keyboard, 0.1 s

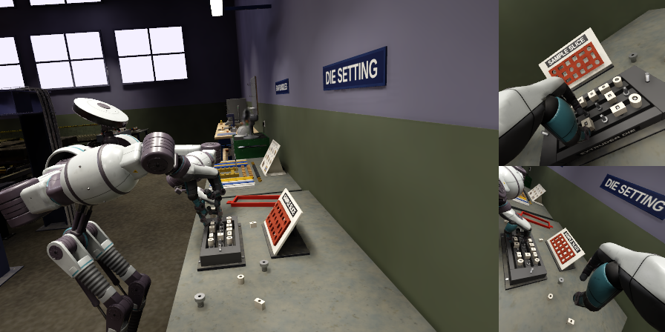R -143 315 899, 14 98 14, 69 -20 69, 16, tips 21 33 153, 23 84 155, 9 54 93. L -212 537 1317, 3 100 0, -99 3 -12, 17, tips 21 -31 153, 23 -84 155, 9 -54 85. Base. Camera 1497, -2 22 98, 100 8 0

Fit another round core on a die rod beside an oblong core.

R> x1 L> a4 r9 w19 q3 z5
